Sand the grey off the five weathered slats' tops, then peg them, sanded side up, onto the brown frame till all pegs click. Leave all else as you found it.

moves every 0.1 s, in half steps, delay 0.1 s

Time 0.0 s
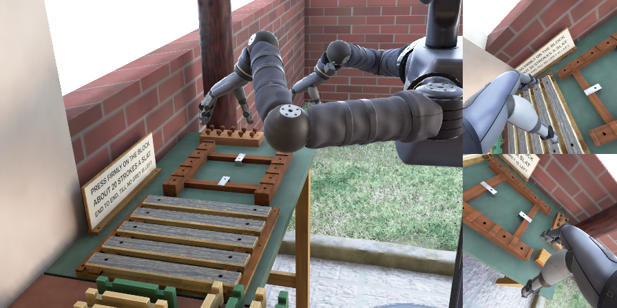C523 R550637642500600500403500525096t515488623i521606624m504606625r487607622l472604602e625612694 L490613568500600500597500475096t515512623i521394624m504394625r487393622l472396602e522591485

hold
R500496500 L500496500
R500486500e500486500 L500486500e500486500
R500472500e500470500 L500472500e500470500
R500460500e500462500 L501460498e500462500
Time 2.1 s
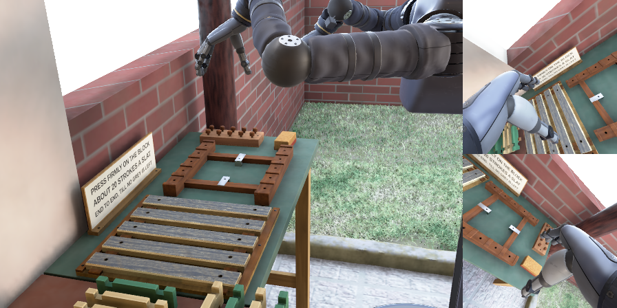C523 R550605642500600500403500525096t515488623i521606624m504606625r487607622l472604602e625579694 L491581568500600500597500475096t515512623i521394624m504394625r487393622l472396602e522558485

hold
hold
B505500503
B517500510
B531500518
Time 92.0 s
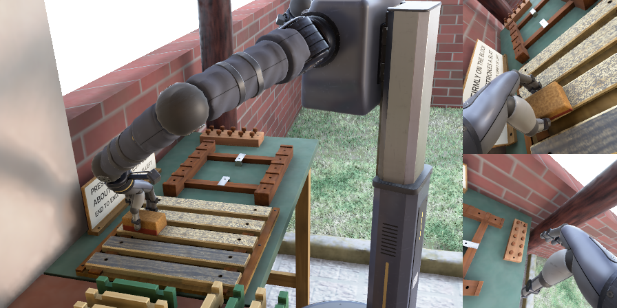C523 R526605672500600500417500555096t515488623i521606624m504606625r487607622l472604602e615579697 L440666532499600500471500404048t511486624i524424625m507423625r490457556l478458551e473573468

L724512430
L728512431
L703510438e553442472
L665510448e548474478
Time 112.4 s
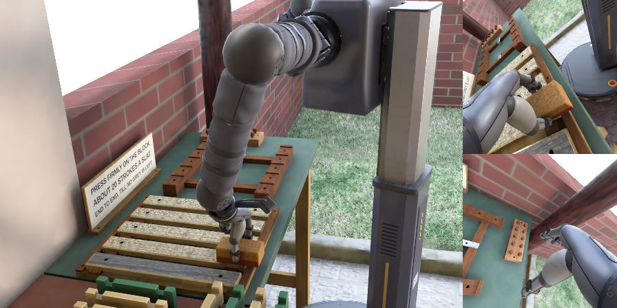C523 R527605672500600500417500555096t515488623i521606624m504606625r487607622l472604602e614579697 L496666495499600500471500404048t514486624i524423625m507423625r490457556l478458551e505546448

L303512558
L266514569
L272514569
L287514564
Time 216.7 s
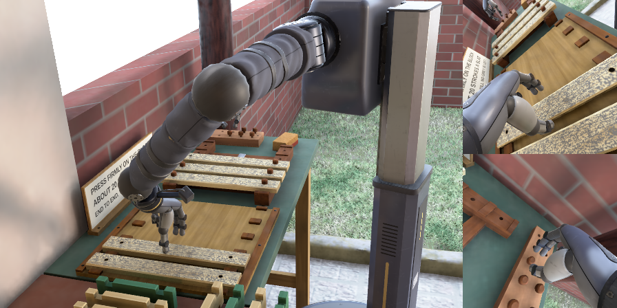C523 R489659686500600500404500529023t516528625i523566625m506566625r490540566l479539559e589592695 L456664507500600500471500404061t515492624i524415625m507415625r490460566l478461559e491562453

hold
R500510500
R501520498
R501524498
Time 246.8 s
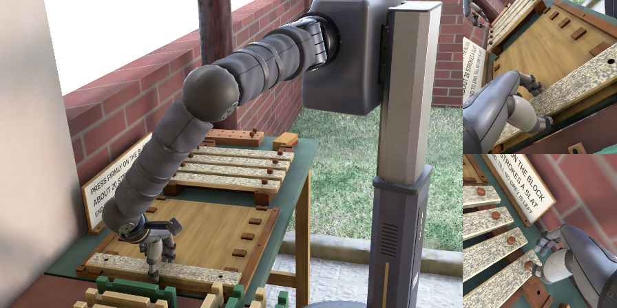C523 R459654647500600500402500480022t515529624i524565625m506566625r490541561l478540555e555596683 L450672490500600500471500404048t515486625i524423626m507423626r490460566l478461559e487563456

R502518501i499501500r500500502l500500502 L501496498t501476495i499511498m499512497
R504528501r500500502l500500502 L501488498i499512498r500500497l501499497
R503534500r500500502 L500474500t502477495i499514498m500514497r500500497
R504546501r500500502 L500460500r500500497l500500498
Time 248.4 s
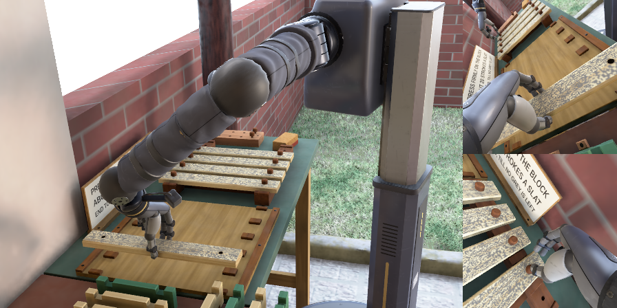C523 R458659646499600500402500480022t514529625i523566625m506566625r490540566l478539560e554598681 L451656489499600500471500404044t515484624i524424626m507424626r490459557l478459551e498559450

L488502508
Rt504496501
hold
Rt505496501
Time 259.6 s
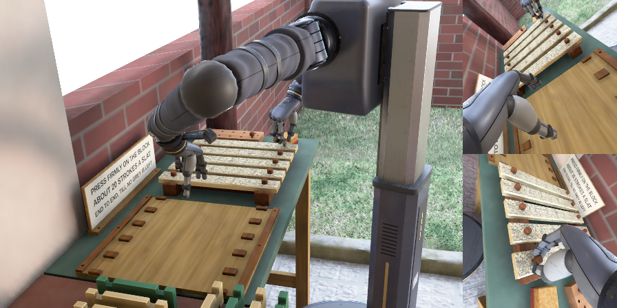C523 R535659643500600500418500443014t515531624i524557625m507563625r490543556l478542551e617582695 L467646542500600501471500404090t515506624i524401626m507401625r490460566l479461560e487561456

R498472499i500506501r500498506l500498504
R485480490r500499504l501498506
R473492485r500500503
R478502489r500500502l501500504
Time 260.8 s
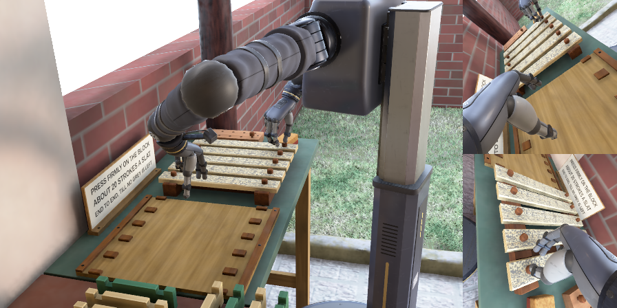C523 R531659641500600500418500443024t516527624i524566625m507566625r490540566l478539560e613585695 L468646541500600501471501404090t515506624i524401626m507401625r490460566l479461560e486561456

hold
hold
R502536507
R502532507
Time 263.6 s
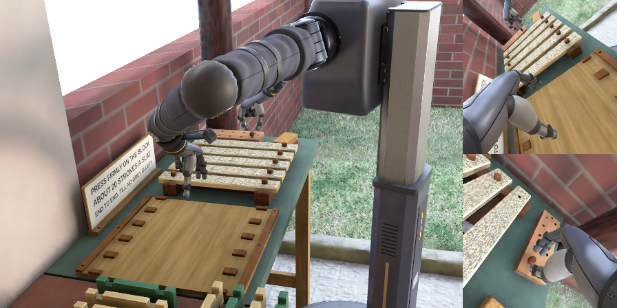C523 R509661680500600500404500529023t515528624i524566625m507566625r490540566l478539560e608592694 L467646542500600501471500404090t515506624i524401626m507401625r490460566l479461560e487561456

R502526501t500505500i500495500m500496500e493504499
R501522498m500495500
R500512500t500505500i500494500m500495500
R500506500t500505500i500494500m500495500
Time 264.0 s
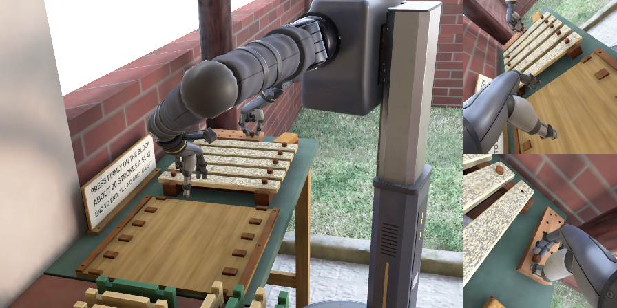C523 R509666680500600500404500529015t515532625i524562626m507562625r490540566l478539560e607593694 L467646542500600501471500404090t515506624i524401626m507401625r490460566l479461560e487561456

Rt500505500i500494500m500495500
Rt500501500i500499500m500499500
Rt501510497i499496498m499496498r500500499l500500499
R502496501t502519493i498493497m499493496r500500497l501500497
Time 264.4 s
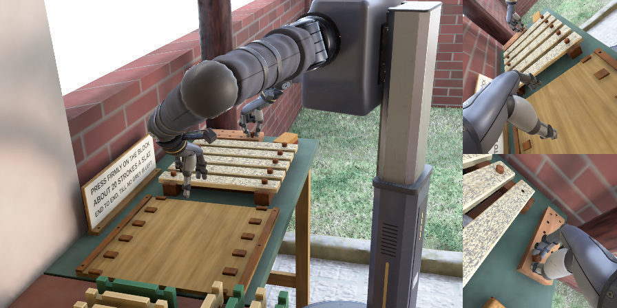C523 R509666680500600500404500529012t515532625i524558626m507560626r490540566l478539560e607593694 L467646542500600501471500404090t515506624i524401626m507401625r490460566l479461560e487561456

R502486501t503524490i497489495m499490494
R500462500t502522491m500490495r500500497
R494440498500498500500t502522491i498487495m500488495r500500497l501501497
R472430489500490500500
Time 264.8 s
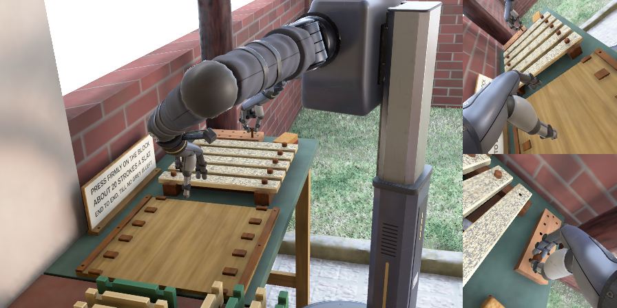C523 R509660680500600500404500529009t515535624i523558625m506560625r490540563l479539557e607592694 L467646542500600501471500404090t515506624i524401626m507401625r490460566l479461560e487561456

R448436481500482500500i498488496r500500497
R422460471498474499500r500500497l500500498
R404484464498468499500
R397496460500466500500r500501497l500500498
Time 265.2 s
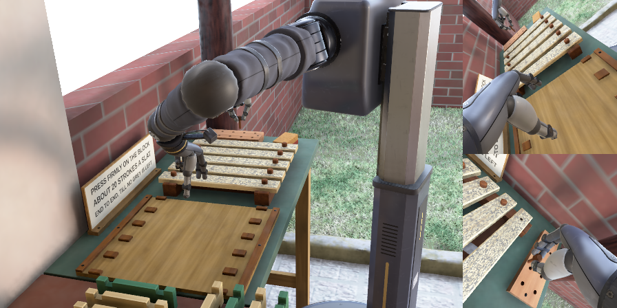C523 R495649675500600500401500514009t515535624i525557625m507560625r490540559l479540554e598590696 L468646542500600501471500404090t515506624i524401626m507401625r490460566l479461560e487561456

R398496461502466501500
R406498465502466501500
R416500469500470500500t502522492r499501499l500501499e414498480
R445508478499480502500e442498484
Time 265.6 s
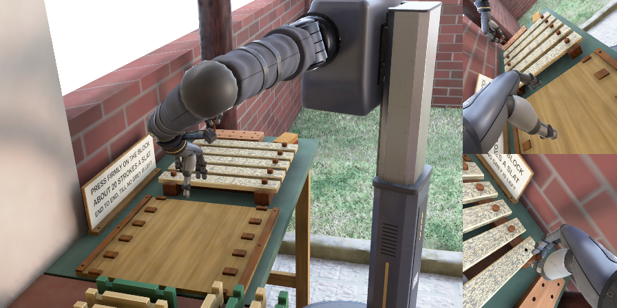C523 R474649667501600500401501487009t515535624i525558625m507560625r490541557l479540552e576593693 L467646542500600501471500404090t515506624i524401626m507401625r490460566l479461560e487561456

R472516489500490503500
R491514498502496501500r500502499l500501499
hold
hold
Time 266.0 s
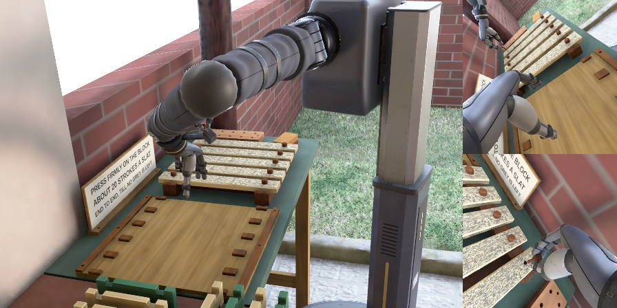C523 R468651664500600500402500480009t515535624i525557625m507560625r490542556l478541551e567593690 L467646542500600501471500404090t515506624i524401626m507401625r490460566l479461560e487561456

hold
R498508499
R500514497
R501516498
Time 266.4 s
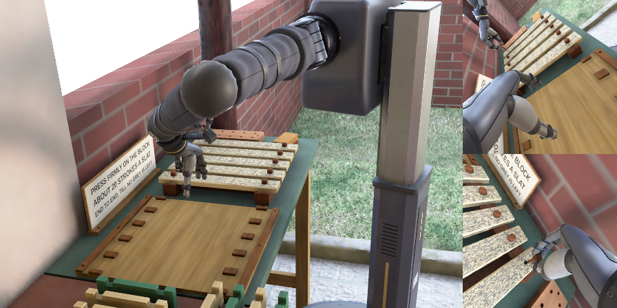C523 R467652664500600500402500480009t515535624i525557625m507560625r490543556l478542551e567594690 L467646542500600501471500404090t515506624i524401626m507401625r490460566l479461560e487561456

R500512500
R500512500
R500512500
R500514500
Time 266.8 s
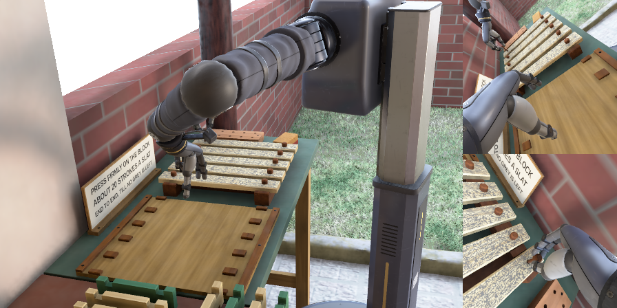C523 R468655664500600500402500480009t515535624i525557625m507560625r490543556l478542551e567595689 L467646542500600501471500404090t515506624i524401626m507401625r490460566l479461560e487561456

R500516500
R503522500
R503524500
R503518500
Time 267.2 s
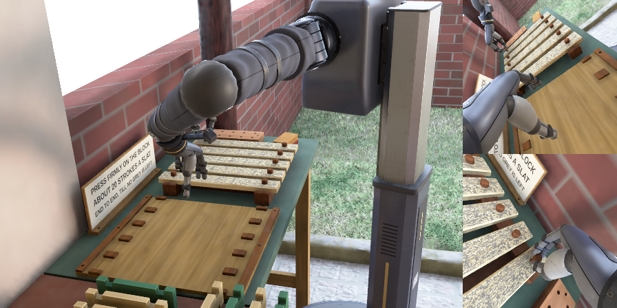C523 R468659664500600500402500480009t515535624i525557625m507560625r490543556l478542551e567597689 L467646542500600501471501404090t515506624i524401626m507401625r490460566l479461560e487561456

hold
hold
R502504501t501511496i498494498m499494497
R500502500t501500500i500499500m500499500
Rt500498500i500502500m500501500
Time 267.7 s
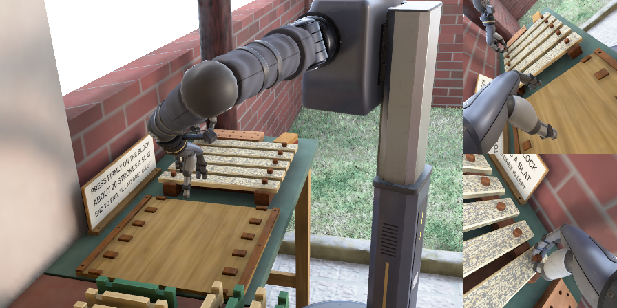C523 R468660664500600500402500480009t515535624i524557625m507560625r490543556l478542551e567597688 L468646542500600501471501404090t515506624i524401626m507401625r490460566l479461560e487561456

R500500500t500498500i500503500m501503500
R502490501t500497500i500504500m500504500
R500478500t500495500i500507500m500506500r500499502l500499501
R499470502t500496500r500497503l501498505
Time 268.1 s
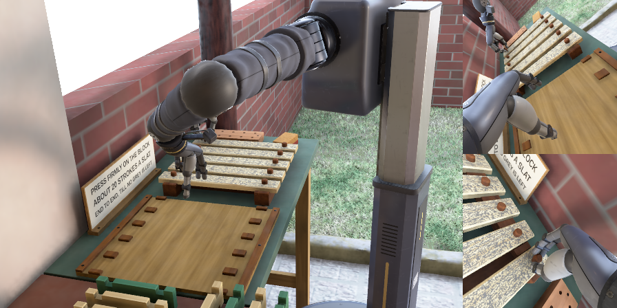C523 R468660664500600500402500480015t515531624i524560626m507563625r490543556l478542551e567597688 L467646542500600501471500404090t515506624i524401626m507401625r490460566l479461560e487561456

R497470500i499504500m500502500r500499505l500499504
R484482497r500499503l501498504
R470494492r500500502l500499504
R476502495r500501504l501499504
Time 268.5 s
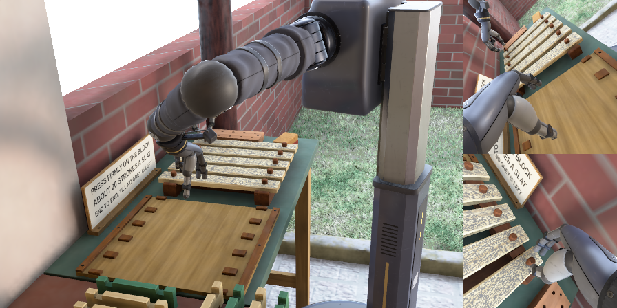C523 R466654664500600500402500480023t515528624i524566626m507566625r490541560l478540555e566595689 L468646542500600501471500404090t515506624i524401626m507401625r490460566l479461560e487561456

R491506498r500500504
R500516500m499500500
R503528500l500500501
R504536501r500499501
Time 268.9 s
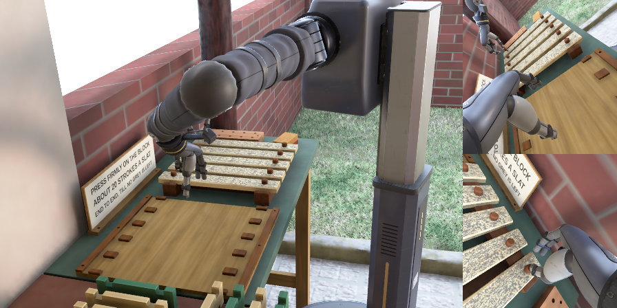C523 R463656663500600500402500480024t515528624i524566626m507566625r490541564l479539559e563596687 L467646542500600501471501404090t515506624i524401626m507401625r490460566l479461560e487561456

R506546502r500499501
R504546501
R509554502r500500501
R509556502
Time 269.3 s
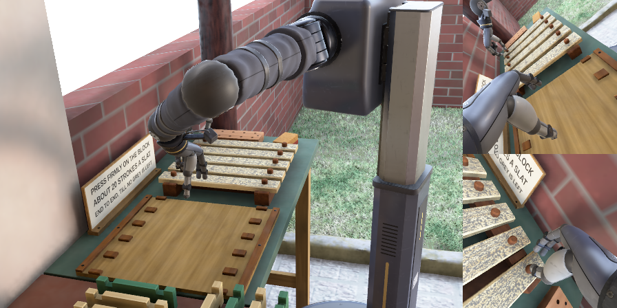C523 R463659663499600500402499480023t514528624i524566626m506566625r490540565l478539559e563598686 L468646541500600501471501404090t515506624i524401626m507401625r490460566l479461560e486561456

hold
hold
Rt502498502
R507548504t502492502i500506500m500506500
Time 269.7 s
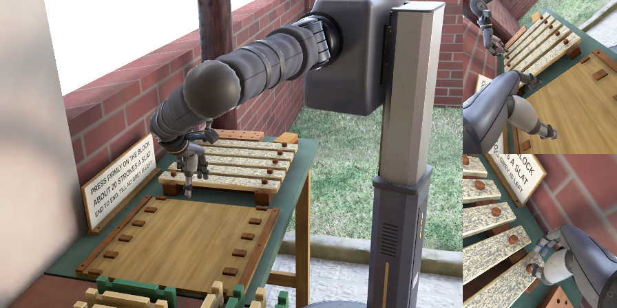C523 R463659663500600501402500480022t514529623i524566626m506566625r490540566l478539560e562598686 L468646541499600501471501404090t515506624i524401626m507401625r490460566l479461560e486561456

R507520504t502481502i500514500m500514500e510500506
R506484502t502468501i500522500m500521500e512486513
R509450505499504502500t503463500m500517500e518478519
R515420508499510504500t500486499e520470523
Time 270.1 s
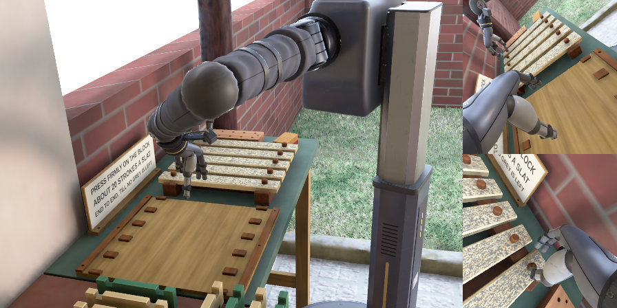C523 R464659663502600501402502480050t516514625i524579626m506579626r490540566l478539560e563597687 L467646542500600501471500404090t515506624i524401626m507401625r490460566l479461560e487561456

R542428518500512503500t499501500
R566442534500512500500t498508501
R578462547500514500500
R584474550498514499500t500503500
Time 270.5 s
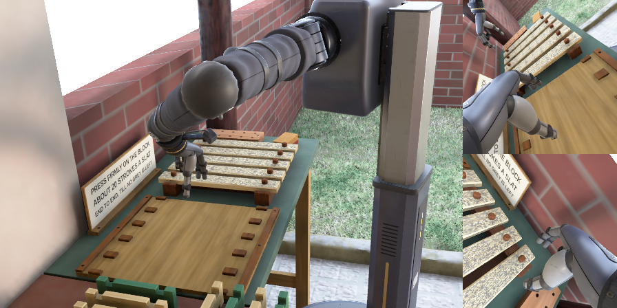C523 R472643667500600501401500488072t515501625i524589626m506589625r490540566l478539560e573590693 L468646541500600501471501404090t515506624i524401626m507401625r490460566l479461560e487561456

R585478548498514499500
R585478545500514500500
R584478544500514500500
R577480543498514499500
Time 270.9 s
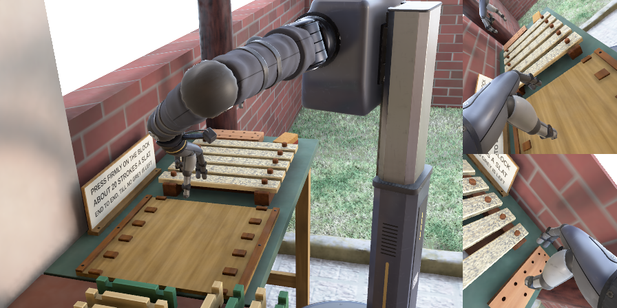C523 R491638678500600501400500500069t515505625i524589626m506589625r490540566l478539560e593585698 L467646542500600501471501404090t515506624i524401626m507401625r490460566l479461560e487561456

R560486534498512499500
R543490524500510500500
R521496513
hold
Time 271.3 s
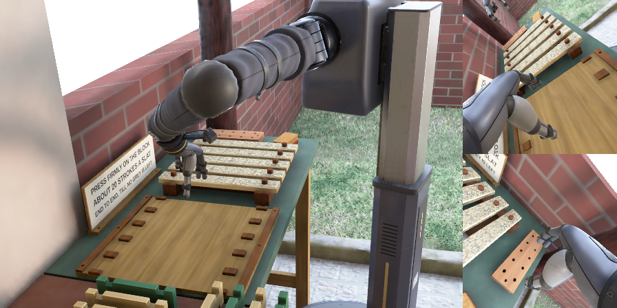C523 R505634686499600500400499509069t515504625i524589626m506589625r490540566l478539560e608579698 L468646542500600501471500404090t515506624i524401626m507401625r490460566l479461560e487561456

hold
R500500500
hold
hold
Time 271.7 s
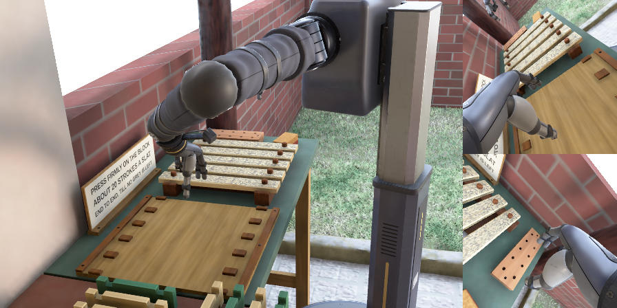C523 R506634686500600500400500509069t515504625i524589626m506589625r490540566l478539560e609579698 L467646542500600501471501404090t515506624i524401626m507401625r490460566l479461560e487561456

hold
hold
hold
hold
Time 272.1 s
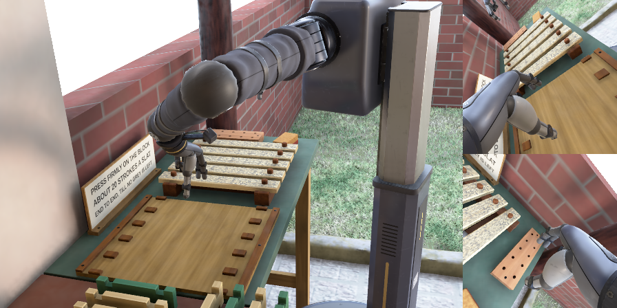C523 R506634686500600500400500509069t515504625i524589626m506589625r490540566l478539560e609579698 L467646542500600501471500404090t515506624i524401626m507401625r490460566l479461560e487561456

hold
hold
hold
hold
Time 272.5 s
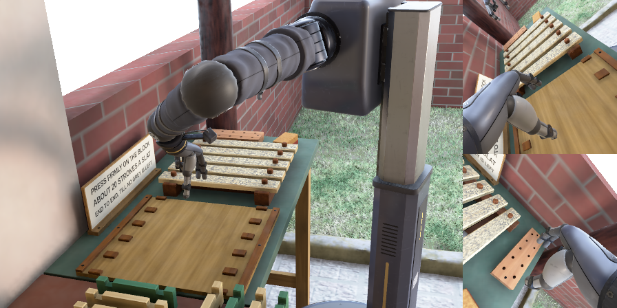C523 R506634686500600500400500509069t515504625i524589626m506589625r490540566l478539560e609579698 L467646542500600501471500404090t515506624i524401626m507401625r490460566l479461560e487561456

done
